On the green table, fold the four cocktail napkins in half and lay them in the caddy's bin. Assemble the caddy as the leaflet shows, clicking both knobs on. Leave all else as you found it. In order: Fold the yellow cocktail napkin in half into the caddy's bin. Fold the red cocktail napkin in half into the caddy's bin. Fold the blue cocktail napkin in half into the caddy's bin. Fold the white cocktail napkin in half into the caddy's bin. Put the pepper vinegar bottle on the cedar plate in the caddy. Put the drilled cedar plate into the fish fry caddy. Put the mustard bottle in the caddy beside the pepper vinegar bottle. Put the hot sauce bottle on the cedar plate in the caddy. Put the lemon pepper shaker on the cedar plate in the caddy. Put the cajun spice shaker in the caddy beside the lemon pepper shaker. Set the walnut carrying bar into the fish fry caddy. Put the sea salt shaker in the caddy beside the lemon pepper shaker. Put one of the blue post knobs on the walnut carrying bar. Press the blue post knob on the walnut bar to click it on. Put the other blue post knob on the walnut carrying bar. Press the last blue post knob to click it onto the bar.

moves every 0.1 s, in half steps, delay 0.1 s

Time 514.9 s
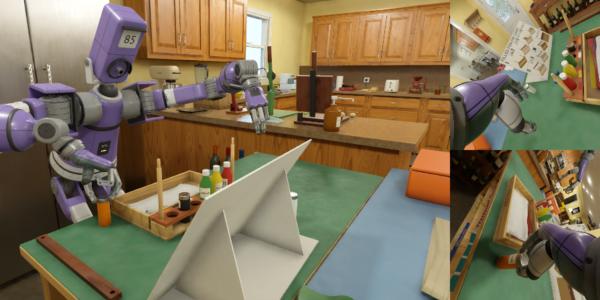C515 R417585439518591464590500544024t515525624i524565625m506564626r490540562e314536438 L530547499521598503488500599054t515488624i524419626m507418625r490459566e490520586

hold
Rr500500497
hold
hold
R500484500r500501498
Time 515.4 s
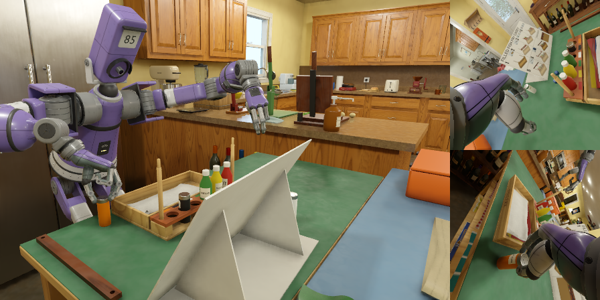C515 R417585439518591464590500544024t515524624i524564625m506564626r490540558e314536438 L530547499521598503488500599054t515488624i524419626m507418625r490459566e490520586

R500468500
R500458500500502500500
R501458501500504500500r500501499
R507456501500508500500t502519495i499492497m499490496
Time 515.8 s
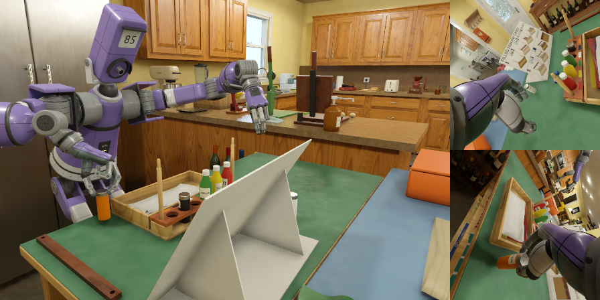C515 R417578439517591463590500543024t515524624i524564625m506564625r490542557e315535438 L530547499521598503488500599054t515488624i524419626m507418625r490459566e490520586

R511456503500514500500t502521495m499489496r499501499
R521456504500520500500t502523494i499490497m500488495
R530458504500524500500m500488495
R537470505500528500500i498490497r500501500
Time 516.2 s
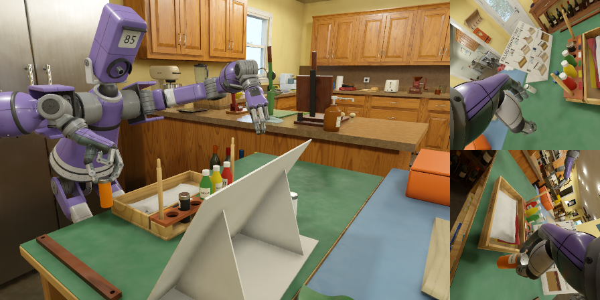C515 R421569440512591462595500531024t515525624i524564625m507564626r489543556e321534434 L530547499521598503488500599054t515488624i524419626m507418625r490459566e490520586

R541482507500532500500e566486473
R545490508500534500500
R551494508499534499500
R557498511500536500500
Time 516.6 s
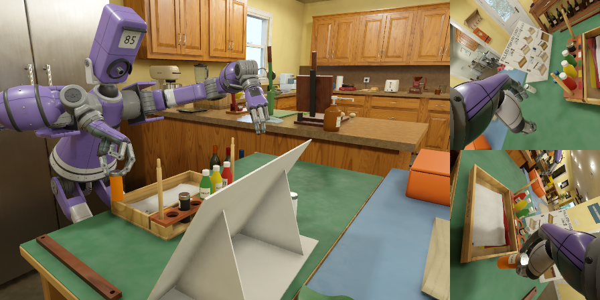C515 R430566441503591460600500508024t515525624i523564625m506564626r489543556e336532429 L530547499521598503488500599054t515488624i524419626m507418625r490459566e491520586

R558498509500538500500
R559498508500538500500
R559498505499538499500
R558498501499538499500
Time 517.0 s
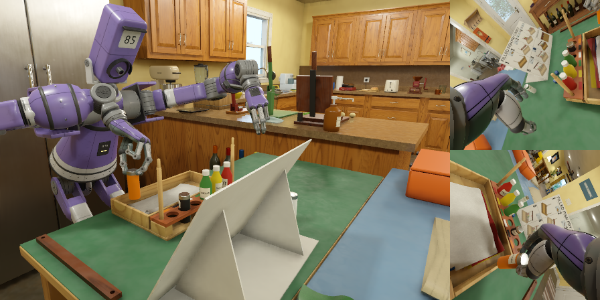C515 R442566443492592461598500481024t515525624i523564625m506564626r489543556e357530427 L530547499521598503488500599054t515488624i524419626m507418625r490459566e491520586

R554500497497536500500
R551502491499534501500
R547504487500530500500
R542506483499528499500
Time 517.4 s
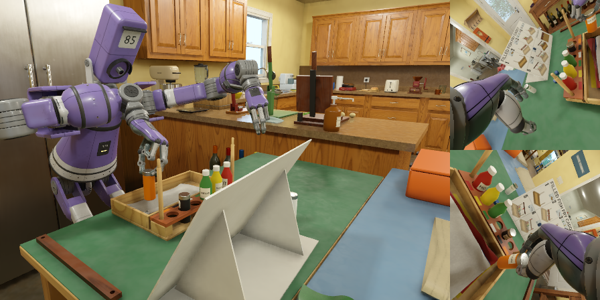C515 R452567441482591464590501457024t515525624i523564625m506564626r489543556e374530430 L530547499521598503488500599054t515488624i524419626m507418625r490459566e491520586

R542506480499526499500e551494517
R541508478500522500500
R537506477500518500500
R534510474500514500500
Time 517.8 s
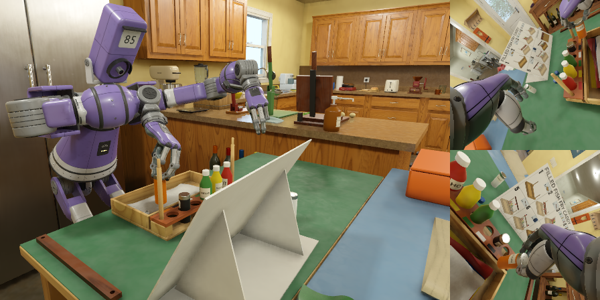C515 R460568437476591467582501443024t515525624i523564625m506564626r489543556e383529433 L530547499521598503488500599054t515488624i524419626m507418625r490459566e490520586

R532508473499508499500
R531510474499506499500
R528508474499506499500
R518506484
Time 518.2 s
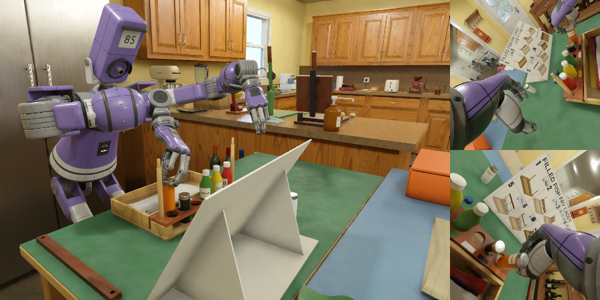C515 R466570431475591468578500438024t515525624i523564625m506564626r489543556e388531435 L530547499521598503488500599054t515488624i524419626m507418625r490459566e491520586

hold
R500500500
hold
hold
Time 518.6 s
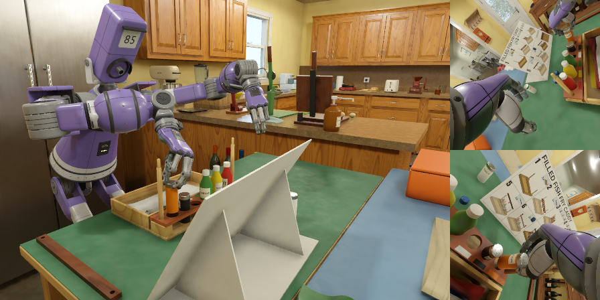C515 R467571431475591468578500438024t515525624i523564625m506564626r489543556e389531435 L530547499521598503488500599054t515488624i524419626m507418625r490459566e490520586

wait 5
R500500500501500501500
R499502499503500503500
R499504499
R500506500
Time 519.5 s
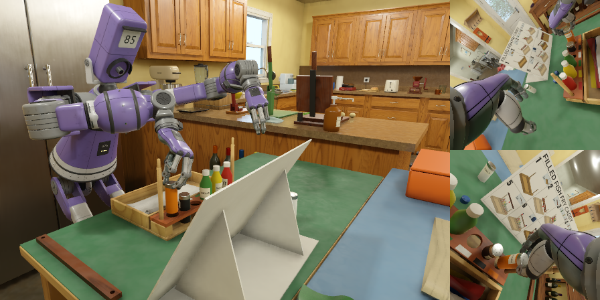C515 R467571430474591469578502438024t515525624i523564625m506564626r489543556e389531435 L530547499521598503488500599054t515488624i524419626m507418625r490459566e491520586

R500508500t501522493
R500510500
R500510500
R500510500
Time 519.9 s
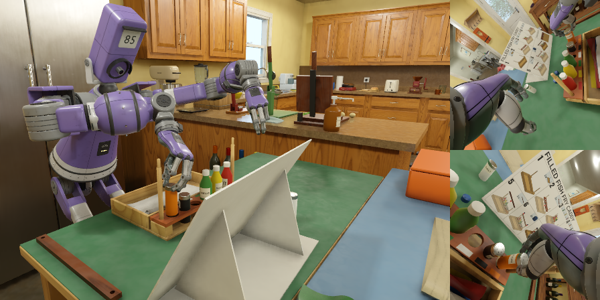C515 R467573430474591469578502438024t515525624i523564625m506564626r489543556e389532435 L530547499521598503488500599054t515488624i524419626m507418625r490459566e491520586

R500510500
R500510500
R500510500
R500512500
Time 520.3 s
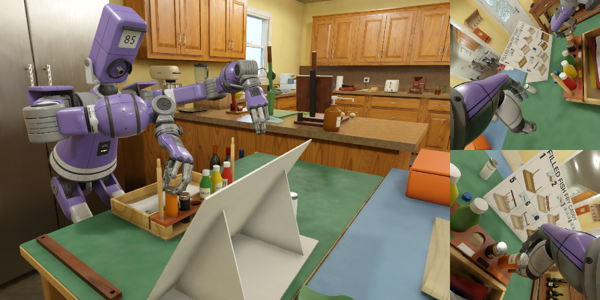C515 R467575430474591469578502438024t515525624i523564625m506564626r489543556e389533435 L530547499521598503488500599054t515488624i524419626m507418625r490459566e491520586

R500512500
R501512501
R501510501e500498500
R500512500
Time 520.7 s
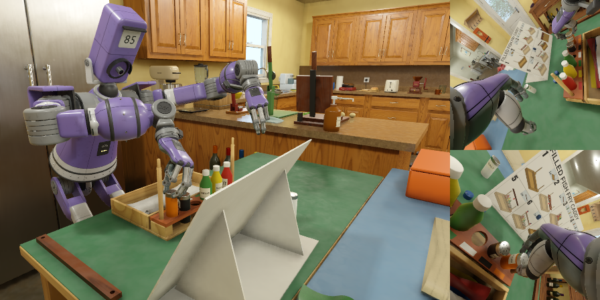C515 R467578431474591469578502438024t515525624i523564625m506564626r489543556e389534435 L530547499521598503488500599054t515488624i524419626m507418625r490459566e491520586

R500512500
R499512501
R500510500
R500510500
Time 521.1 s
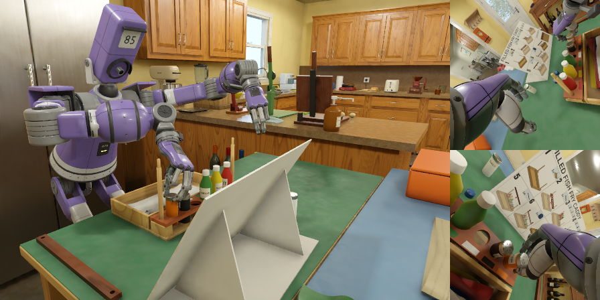C515 R467580431474591469578502438024t515525624i523564625m506564626r489543556e389535435 L530547499521598503488500599054t515488624i524419626m507418625r490459566e491520586

R500510500
R500508500
R500508500t500522494m499487494
R500506500
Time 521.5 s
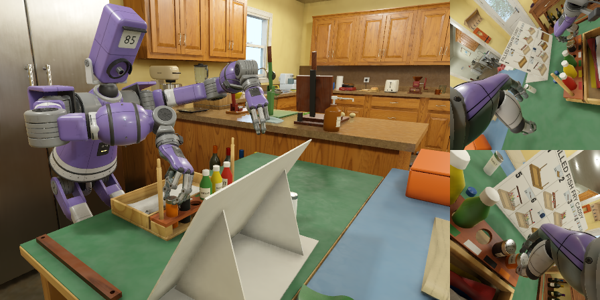C515 R467582430474591469578502438024t515525624i523564625m506564626r489543556e389536435 L530547499521598503488500599054t515488624i524419626m507418625r490459566e491520586

R500508500
R500506500
R500506500
hold
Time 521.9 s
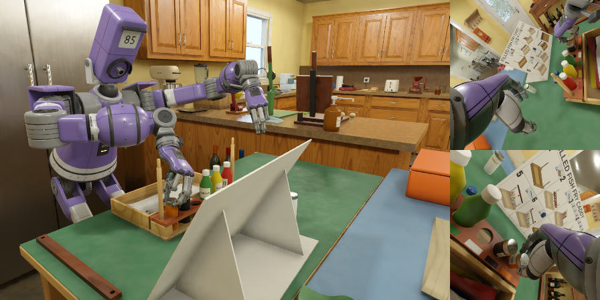C515 R467583430474591469578501438024t513525624i523564625m505563625r489543556e389537435 L530547499521598503488500599054t515488624i524419626m507418625r490459566e491520586

R500500500
hold
hold
Rt503522494i499492498
hold
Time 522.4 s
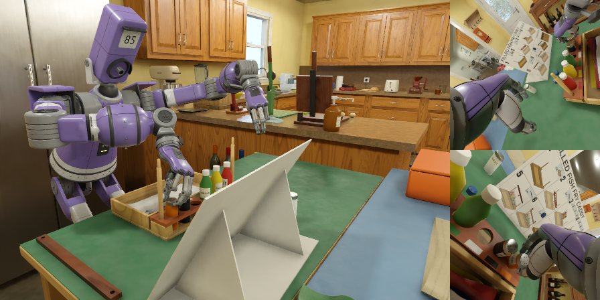C515 R467583430474591469578501438024t513524624i523564625m505563625r489543556e389537435 L530547499521598503488500599054t515488624i524419626m507418625r490459566e491520586

hold
Rt502518496i499493498m500490496
Rt501507499i500497500m500496499
R500502500t500499500i500501500m500501500
Rt500499500
Rt500499500i500502500m500502500
Rt500498500i500503500m500502500
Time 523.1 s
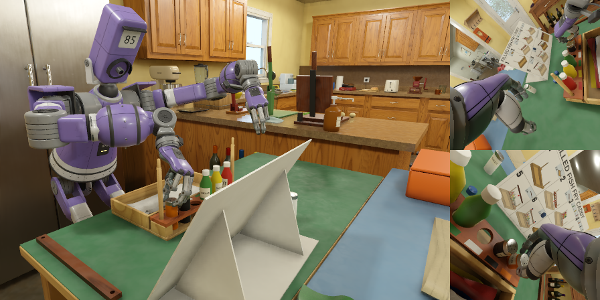C515 R467583430474591469578502438028t514522625i523565625m505565625r489543556e389537435 L530547499521598503488500599054t515488624i524419626m507418625r490459566e491520586

Rt500496500i500506500m500506500r500499501
Rt501493500i500509500m500511500r500498505
Rt501496500i500508500r501497507
Rm501506500r501498507
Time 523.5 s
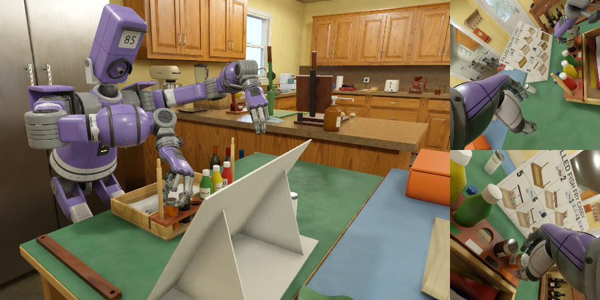C515 R467583430474591469578502438043t514517625i523574625m505575626r490541560e389537435 L530547499521598503488500599054t515488624i524419626m507418625r490459566e491520586

Rr500499505
hold
Rr500500502
hold
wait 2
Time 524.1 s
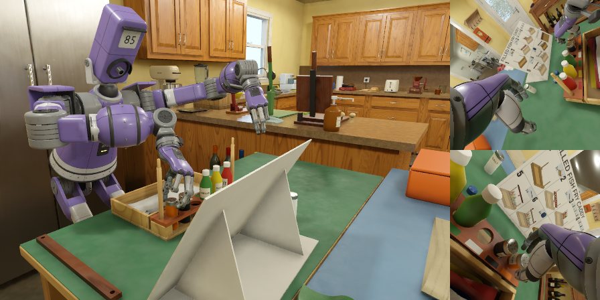C515 R467583430474591469578502438045t514517625i523576625m506577626r490540566e389537435 L530547499521598503488500599054t515488624i524419626m507418625r490459566e491520586

R504484504
R510468510499500499500
R510460513
R502464513499500499500
R489468517499496499500
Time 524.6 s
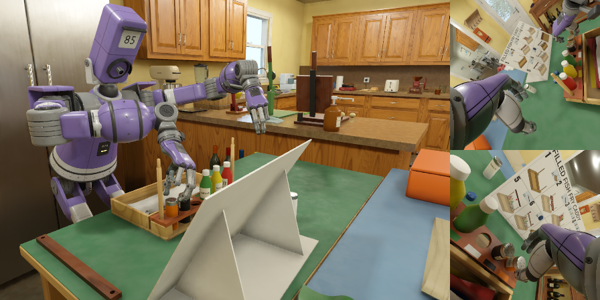C515 R468577432475591469578501438045t514517625i523576625m506577626r490540566e390534436 L530547499521598503488500599054t515488624i524419626m507418625r490459566e491520586

R476470524501492499500
R461470531506488497500
R452474534506486497500
R455482526506484497500e452490481
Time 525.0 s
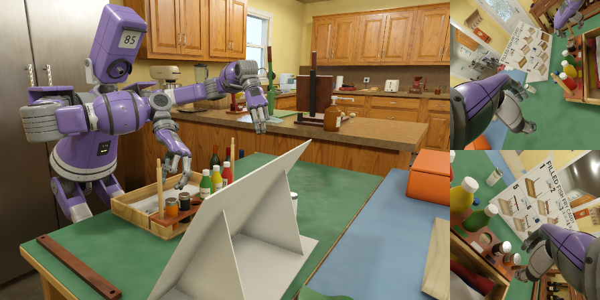C515 R463571438478592469582500443045t515517625i523576625m506577626r490540566e384532433 L530547499521598503488500599054t515488624i524419626m507418625r490459566e491520586

R461490514506482497500
R466496500507478499500
R467496493508474500500
R469498489508470500500
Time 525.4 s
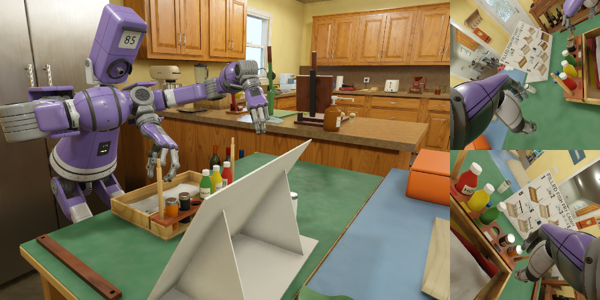C515 R455569440485594469590500456045t515517625i523576625m506577626r490540566e372532429 L530547499521598503488500599054t515488624i524419626m507418625r490459566e491520586

R467500488508468500500
R466500486510468499500
R465498485511466500500
R462498482510464499500
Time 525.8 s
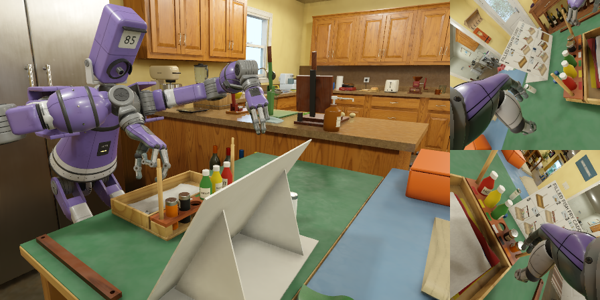C515 R449569438492596473597502477045t515517625i523576625m506577626r490540566e358534427 L530547499521598503488500599054t515488624i524419626m507418625r490459566e491520586

R460500480511462497500
R462500479511462497500
R463498478511462500500
R464498479511462500500
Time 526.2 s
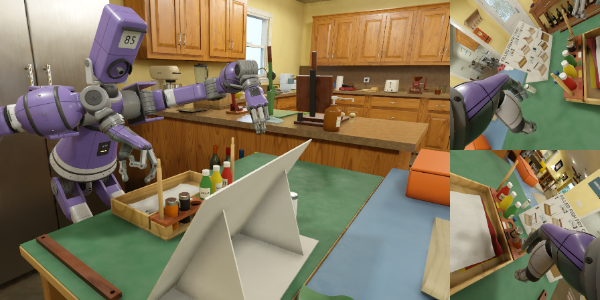C515 R441569434500598479600501504045t515517625i523576625m506577626r490540566e344535428 L530547499521598503488500599054t515488624i524419626m507418625r490459566e491520586

R466500478511462500500
R467502476510460501500e469498506
R473504476507462504500
R477506472506462506500
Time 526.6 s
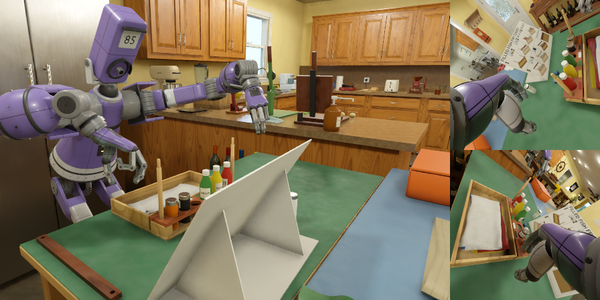C515 R434568430504599486595500532045t515517625i523576625m506577626r490540566e338535429 L530547499521598503488500599054t515488624i524419626m507418625r490459566e490519587

R480508469506462506500
R484506468504466504500
R484508468504468504500
R487510468504468504500
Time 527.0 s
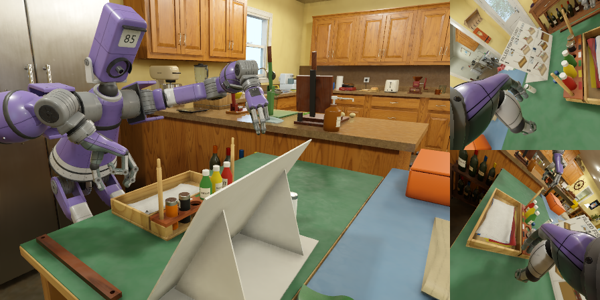C515 R430570424504600491584501555045t515517625i523576625m506577626r490540566e340537428 L530547499521598503488500599054t515488624i524419626m507418625r490459566e490520587

R490508468504470504500
R493508468503472503500
R493508470503474503500
R494510472503478503500
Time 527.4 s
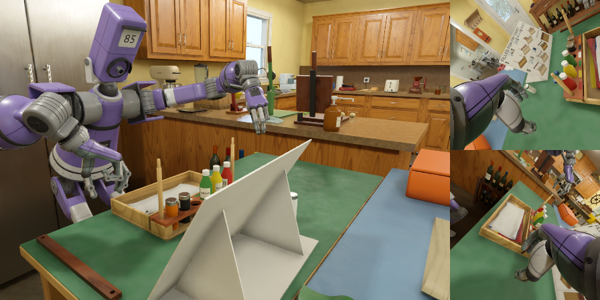C515 R428572417504600495570501571045t515517625i523576625m506577626r490540566e347538427 L530547499521598503488500599054t515488624i524419626m507418625r490459566e490520587

R496508473501480504500
R496508476501480504500
R497506477503482503500
R498506479503484503500
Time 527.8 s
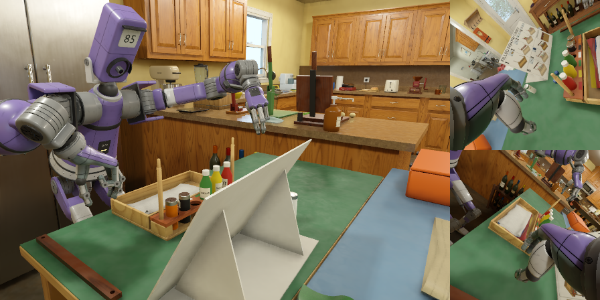C515 R427573412502600498559501581045t515517625i523576625m506577626r490540566e354538427 L530547499521598503488500599054t515488624i524419626m507418625r490459566e490520587

R497506480500486503500
R498506482500486503500
R497506483501488501500
R500504489501492501500
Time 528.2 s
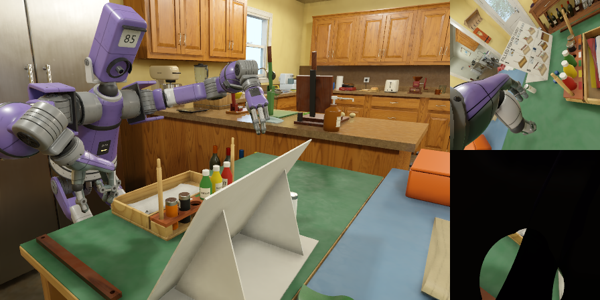C515 R426574408501600500550500587045t515517625i523576625m506577626r490540566e360538427 L530547499521598503488500599054t515488624i524419626m507418625r490459566e490520587

hold
hold
hold
B502502497
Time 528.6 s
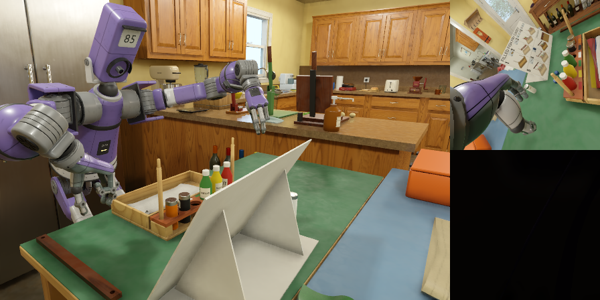C515 R426575407500600500548500588045t515517625i523576625m506577626r490540566e361538427 L530547499521598503488500599054t515488624i524419626m507418625r490459566e490520587

B507507489
B515514477
B524522466
B531528456
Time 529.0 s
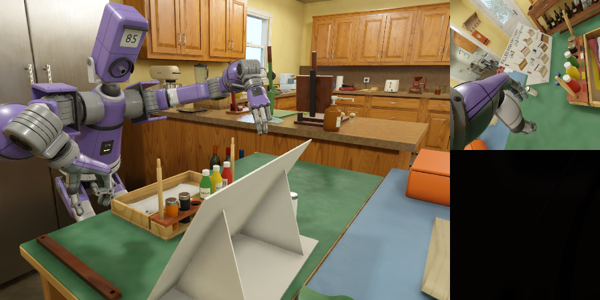C515 R425575405501600500553500585045t515517625i523576625m506577626r490540566e361538429 L533547490521598501494500600054t515488624i524419626m507418625r490459566e499520580

B535531450
R500500500 B538532447
B537532448
B534530451
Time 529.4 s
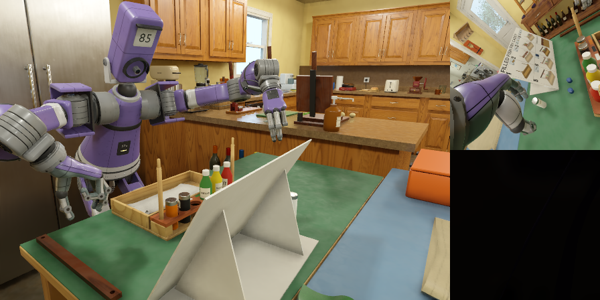C515 R422575398500600500565500576045t515517625i523576625m506577626r490540566e363538431 L542547467521598498509500600054t515488624i524419626m507418625r490459566e521520561

B529526457
B523520466
B515513478
hold
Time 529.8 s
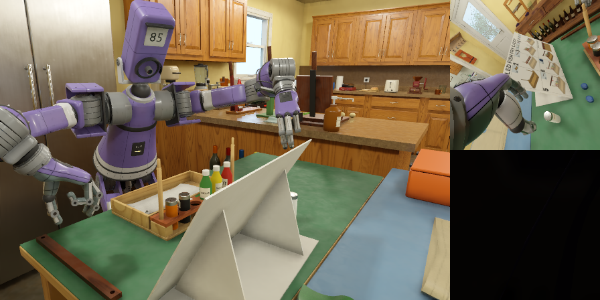C515 R420575394500600500572500569045t515517625i523576625m506577626r490540566e363538433 L546548450521598496519500598054t515488624i524419626m507418625r490459566e534520546

hold
hold
R497510500500498500500 L500510500500496500500 B501501499
R499522499500496500500 L504526499500492500500
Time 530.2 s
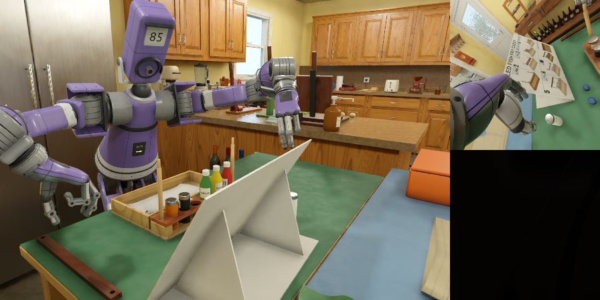C515 R419575394500600500572500569045t515517625i523576625m506577626r490540566e363538433 L545548450521598496518500598054t515488624i524419626m507418625r490459566e535520545

R499534499501494499500 L507540499500486500500
R494540497501492499500 L504546499500482500500
R490550499501490499500 L503556497500480500500
R493556499501488499500 L504566493500478500500
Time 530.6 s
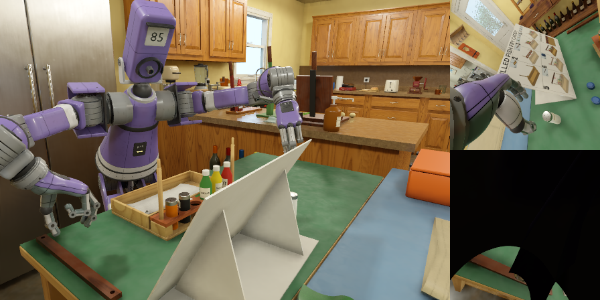C515 R418584393501600501568499573045t515517625i523576625m506577626r490540566e364542433 L546557449521598499507500600054t515488624i524419626m507418625r490459566e536523546

R493554499501488499500 L506570491500478500500
R493548499501490499500 L503568491500482500500e501514496
R493538499501492499500 L501562490500486500500
R497526500501494499500 L501550490499490499500
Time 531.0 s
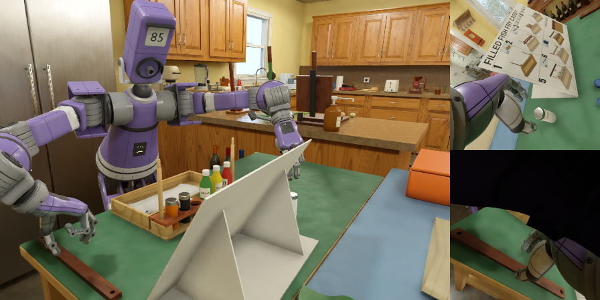C515 R417593393502600502563497578045t515517625i523576625m506577626r490540566e367546433 L547571448521598502493499600054t515488624i524419626m507418625r490459566e536527545

R499514499 L500542492499492499500
L500530494500494500500
R500500500 L499516496
hold
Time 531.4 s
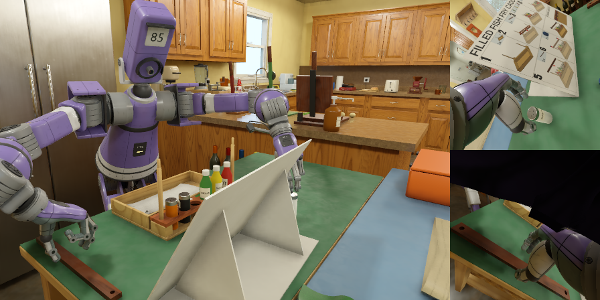C515 R416595393503600503562496579045t515517625i523576625m506577626r490540566e368547433 L547578446521598503489500599054t515488624i524419626m507418625r490459566e536529543

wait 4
R499500499
hold
hold
hold
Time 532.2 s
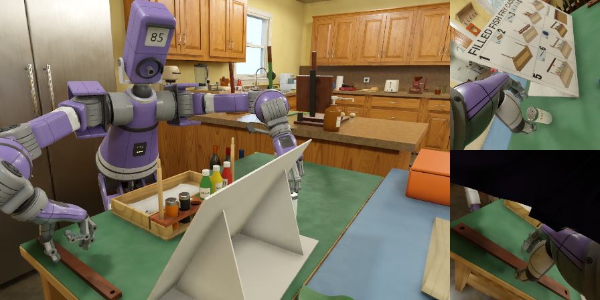C515 R416595393503600502562496579045t515517625i523576625m506577626r490540566e368547433 L547577446521598503489500599054t515488624i524419626m507418625r490459566e536529543

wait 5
L500502500
R500506500 L501508501
R500510500499500501500 L503512500
R501512501 L503512500
R501510501499500501500 L503512500
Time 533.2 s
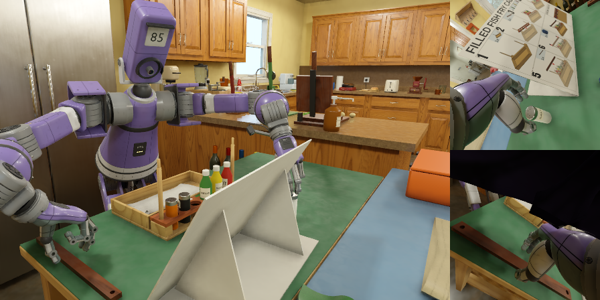C515 R416597393502600502562497579045t515517625i523576625m506577626r490540566e368547433 L548579446521598503489500599054t515488624i524419626m507418625r490459566e536530543

R500510500 L503512500
R501510499499500501500 L504512501499500501500
R503510500 L503512500
R501510501 L503512500
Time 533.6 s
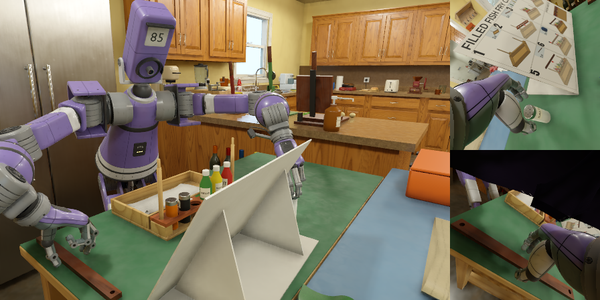C515 R417599393501600501562498579045t515517625i523576625m506577626r490540566e368548433 L548582446520598502489500599054t515488624i524419626m507418625r490459566e536532544

R501510501499500501500 L503512500
R501510499 L503512500
R503510500499500501500 L504512501
R503510500 L504512499
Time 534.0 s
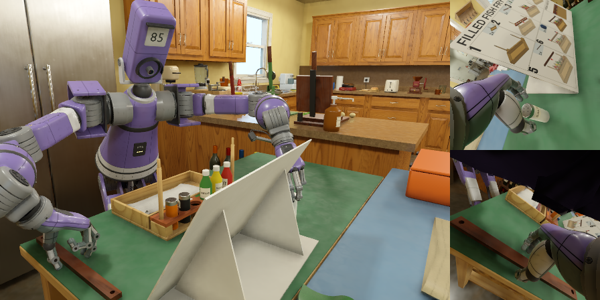C515 R417601393500600500562499579045t515517625i523576625m506577626r490540566e368549433 L549584446520598502489500599054t515488624i524419626m507418625r490459566e536533544

R500508500 L503508500
R500504500
L500500500
hold
Rt500502500m500499500 Lt500499500i500501500
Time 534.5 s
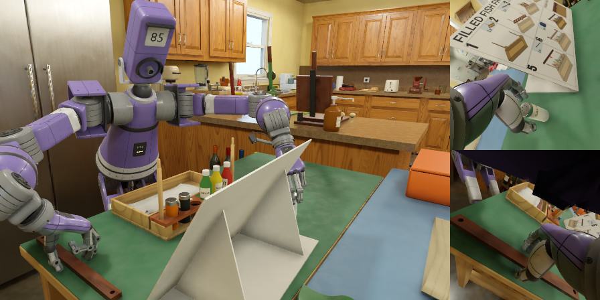C515 R417602393500600500562500579045t515517625i523576625m506577626r490540566e368549433 L549585446520598502489500599054t515488624i524419626m507418625r490459566e536533544

Rt500506500i500495500m500495500 Lt500495500i500505500m500505500
hold
Rt500505500i500495500m500495500 Lt500495500i500505500m500505500
Rt500505500i500495500m500495500 Lt500496500i500505500m500505500
Rt500505500i500495500m500495500 Lt500496500i500506500m500505500
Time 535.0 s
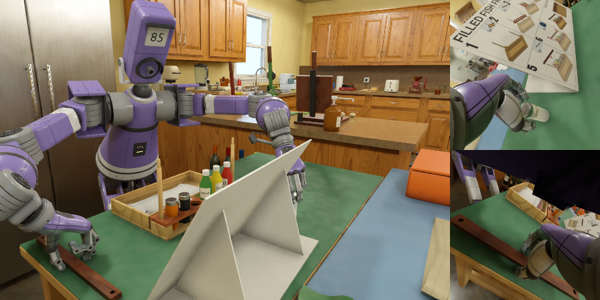C515 R417602393500600500562500579034t515522625i523571625m506571626r490540566e368549433 L549585446520598502489500599044t515483624i524424626m507424625r490459566e536533544

Rt500505500i500495500m500494500 Lt500496500i500506500m500505500
Rt500506500i500495500m500494500 Lt500496500i500506500m500505500
Rt500506500i500495500m500494500 Lt500496500i500506500m500505500
Rt500502500i500495500m500494500 Lt500496500i500506500m500505500
